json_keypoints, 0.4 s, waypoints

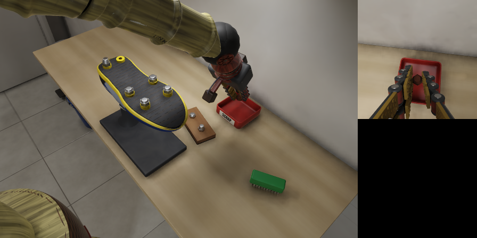R 733 -30 87, 51 11 -85, 23 -97 1, 17. Camera 255 -394 632, 39 54 -75, 81 -59 -1
{"arm": {"points": [672.4, -43.5, 189.0, 729.3, -12.5, 86.3, 737.5, -48.3, 86.7]}}

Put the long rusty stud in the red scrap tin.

{"arm": {"points": [684.8, -43.3, 145.5, 741.6, -14.2, 42.6, 748.9, -46.1, 42.8]}}
